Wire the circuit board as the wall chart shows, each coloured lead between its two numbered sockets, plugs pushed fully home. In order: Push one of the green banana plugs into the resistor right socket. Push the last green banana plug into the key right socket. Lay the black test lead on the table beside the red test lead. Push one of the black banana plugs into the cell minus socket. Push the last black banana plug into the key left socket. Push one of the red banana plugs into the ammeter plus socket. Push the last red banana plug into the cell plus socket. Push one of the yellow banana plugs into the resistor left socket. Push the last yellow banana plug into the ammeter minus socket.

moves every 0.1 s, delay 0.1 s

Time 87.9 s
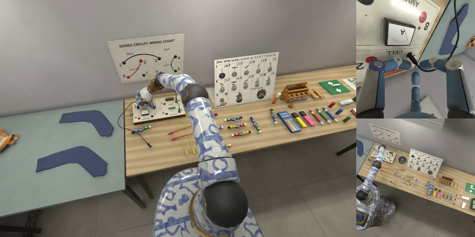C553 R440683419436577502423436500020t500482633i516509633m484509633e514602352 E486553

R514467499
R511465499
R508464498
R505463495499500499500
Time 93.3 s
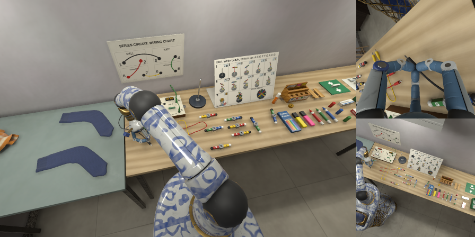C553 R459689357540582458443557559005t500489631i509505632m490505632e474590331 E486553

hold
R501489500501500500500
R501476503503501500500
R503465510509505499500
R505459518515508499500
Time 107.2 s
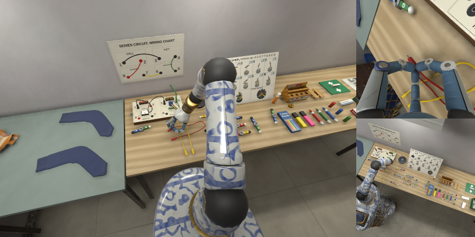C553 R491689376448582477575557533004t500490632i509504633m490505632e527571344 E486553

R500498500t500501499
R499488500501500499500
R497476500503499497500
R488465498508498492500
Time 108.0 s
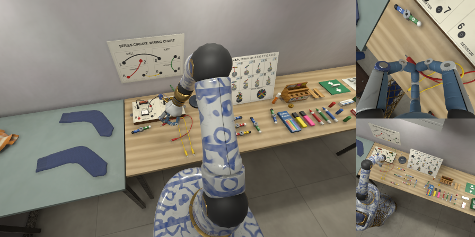C553 R481670375468595495583530547003t500491631i509504633m491504632e509549323 E486553

R446490496520494478500
R445497503518493477500
R446500512517493475500
R454502523515494474500
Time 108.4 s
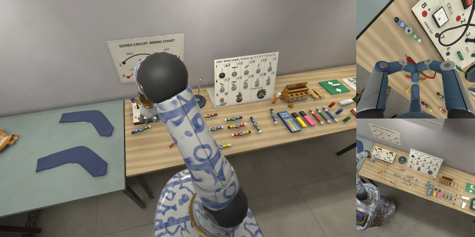C553 R462666376496598517582494557003t500491631i509504633m491504632e487550310 E486553

R462504532514495473500
R469508538513495475500
R474512537512496478500
R483518526509497485500
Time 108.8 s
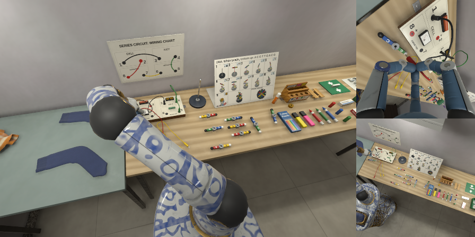C553 R447667389530588536567454558002t500491631i509504633m491504632e462572304 E486553

R491522514505498492500
R498521507
R500518503501500499500
R500511500
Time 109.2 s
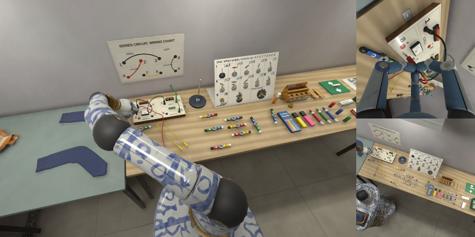C553 R442675397541580543558440555002t500491631i509504633m491504632e456590307 E486553

hold
hold
hold
R503506503
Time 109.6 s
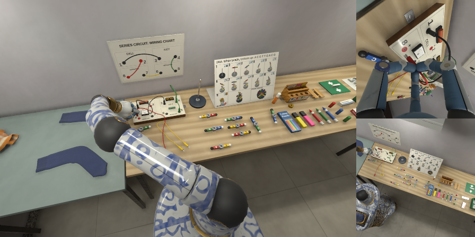C553 R442678397542580544558440555002t500491631i509504633m491504632e455592308 E486553

R505511506
R504512505
R501510502
R500508500
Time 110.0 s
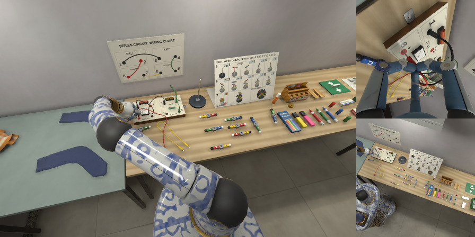C553 R443681399542580544558440555002t500491631i509504633m491504632e455595309 E486553

R500506500
R500503500
hold
hold
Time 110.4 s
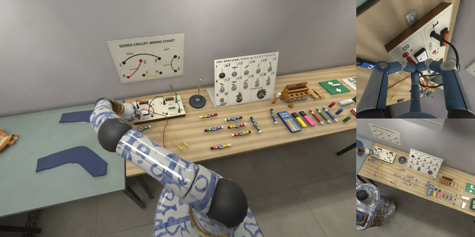C553 R443684399542580544558440555002t500492630i509504633m491504632e455597310 E486553

R497503499t500502500i494497496m506498496
R495506498t500502499i493497495m507497495
R496508498t500502499
R499510499
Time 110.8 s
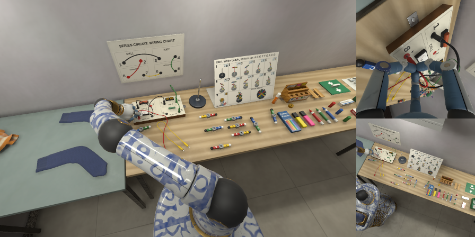C553 R442685399542580544558440555002t500493630i509504632m491504632e455599310 E486553

R501510500
R501512500
hold
hold
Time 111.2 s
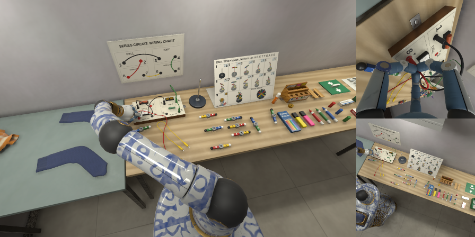C553 R441687399541580544558439555002t500494629i509505632m491505632e454600310 E486553

R501503500
R500499500
R500497500
R500496500
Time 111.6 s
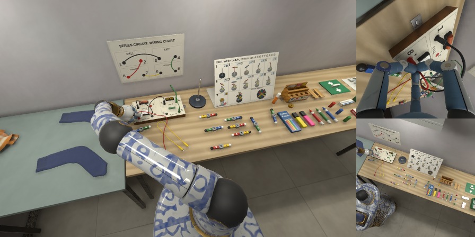C553 R441687399542580544558440555002t500493629i509505632m491505632e455600310 E486553

R500496500
hold
hold
hold
